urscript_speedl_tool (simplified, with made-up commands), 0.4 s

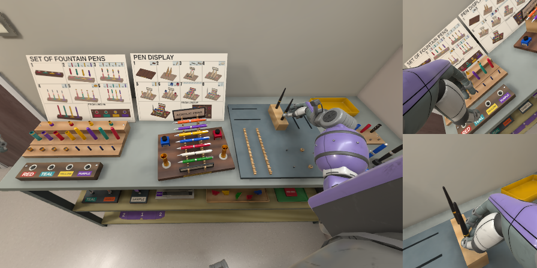R 377 489 529, -55 70 45, 64 0 77, 9, tips 16 35 125, 24 60 125, 6 59 126, -10 40 66. L -501 323 206, 0 100 0, -16 0 -99, 28, tips 15 -25 124, 24 -68 125, 6 -68 125, -10 -40 66. Base. Head -21 50. Camera 590, 0 77 64, 100 0 0

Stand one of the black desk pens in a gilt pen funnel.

right: speedl(in_tool([0.000, 0.000, 0.000, 0.00, 0.00, 0.00]), a=5)
right: rq_move(255)
right: set_thumb([0.001, 0.012, -0.004])
right: set_index([-0.001, -0.003, 0.000])
right: set_middle([0.000, -0.005, -0.003])
right: set_ring([0.000, 0.000, 0.000])
left: speedl(in_tool([0.000, 0.000, 0.000, 0.00, 0.00, 0.00]), a=5)
left: rq_move(180)
left: set_thumb([0.000, 0.000, 0.000])
left: set_index([0.000, 0.000, 0.000])
left: set_middle([0.000, 0.000, 0.000])
left: set_ring([0.000, 0.000, 0.000])
set_base([0.000, 0.000, 0.000])
set_head([0.00, 0.00])
